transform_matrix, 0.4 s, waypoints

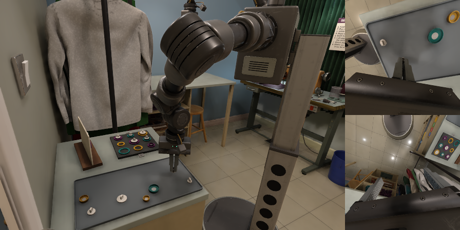R 456 -24 488, 0 0 -100, 0 100 0, 110. L 226 489 41, 0 0 -100, 86 51 0, 4. Base. Camera -74 1021 504, 47 -80 -38, -85 -52 3
right matrix: -1.000 0.000 0.000 0.456 0.000 1.000 -0.001 -0.024 0.000 -0.001 -1.000 0.488; gripper: 0.110
left matrix: -0.512 0.859 0.004 0.226 0.859 0.512 0.002 0.489 0.000 0.004 -1.000 0.041; gripper: 0.004
base: 0.000 0.000 0.000

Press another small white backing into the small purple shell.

right matrix: -1.000 0.000 0.000 0.456 0.000 1.000 0.000 -0.025 0.000 0.000 -1.000 0.488
left matrix: -0.512 0.859 0.003 0.275 0.859 0.512 0.002 0.459 0.000 0.004 -1.000 0.068; gripper: 0.000
base: 0.000 0.000 -0.001
